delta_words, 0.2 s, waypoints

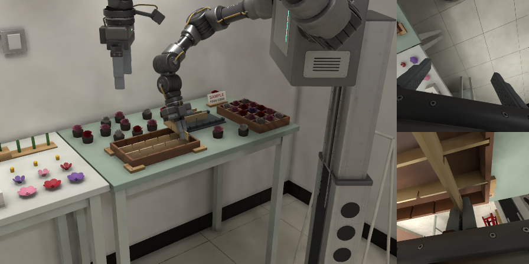R -50 682 1508, 27 89 -37, 81 -1 59, 2. L -171 285 966, 0 100 0, 2 0 -100, 110. Base. Camera 738, 0 40 92, 100 -1 0

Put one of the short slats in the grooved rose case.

R left 6 near 13 tipaway 0 close 2 L near 1 B500500501
